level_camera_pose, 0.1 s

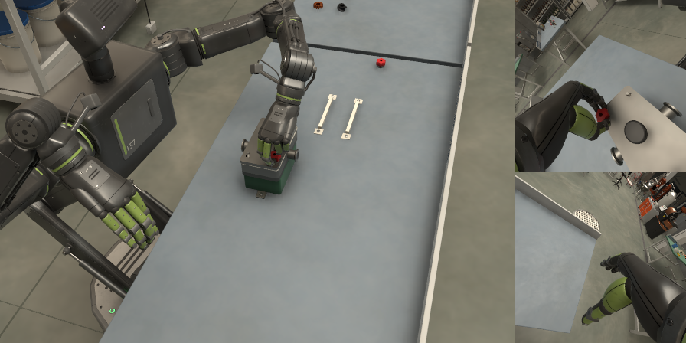R -278 736 613, 0 100 0, 88 0 -48, 96, tips 15 -12 123, 21 106 124, 4 106 125, -13 107 122, -28 104 102. L -24 954 986, 1 100 1, 52 -2 86, 21, tips 17 -29 124, 24 -64 125, 6 -66 125, -10 -43 56, -22 -42 51. Base. Camera 1092, -5 72 70, 100 7 0
R430684403500600500588500452096t500500500i500500500m500500500r500500500l500500500 L494739497501600501552498586021t500500500i500500500m500500500r500500500l500500500 B500500500

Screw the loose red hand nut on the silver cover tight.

R431684403500600500588500452096 L494739496501600501584499554006t499471488i498512496m500514494l501501501
